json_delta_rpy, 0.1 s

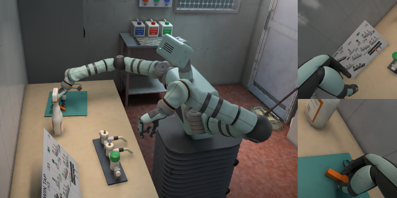R 694 -373 23, 0 -1 -100, 92 40 -1, 12, tips 13 26 104, 20 50 105, 5 51 105. L 399 360 332, 0 0 -100, -100 -1 0, 9, tips 12 -24 104, 13 -55 105, 6 -36 62. Base. Camera 676 1163 973, -28 -82 -50, -96 27 8

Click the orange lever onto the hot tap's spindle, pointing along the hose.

{"right": {"position": {"x": -0.3, "y": 0.2, "z": 11.4}, "grip": 0.00}, "left": {"grip": 0.11}}
